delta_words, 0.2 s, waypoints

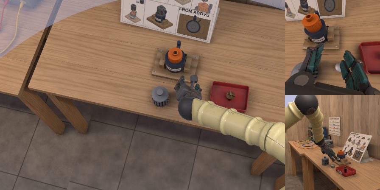R 62 1406 598, 1 75 66, 85 34 -40, 56. Camera 1507, -8 92 37, 100 8 0

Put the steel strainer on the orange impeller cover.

R down 10 near 20 tipaway 3 ccw 16 tipright 15 open 1
